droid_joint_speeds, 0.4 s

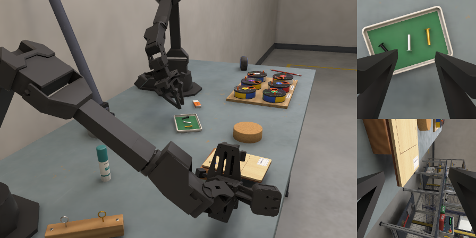R joints 13 35 95 87 66 -37, 513 -172 82, 7 95 -30, 2 30 95, 66. L joints 76 6 114 -26 60 -79, 224 142 80, 38 5 -92, 20 -98 2, 38. Camera 652 -743 477, -40 82 -42, 90 43 -3

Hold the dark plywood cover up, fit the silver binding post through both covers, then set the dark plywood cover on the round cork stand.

[0.06, 0.18, -0.22, 0.02, -0.04, 0.04, 0.01, -0.01, 0.09, 0.08, -0.03, -0.12, 0.12, 0.68]
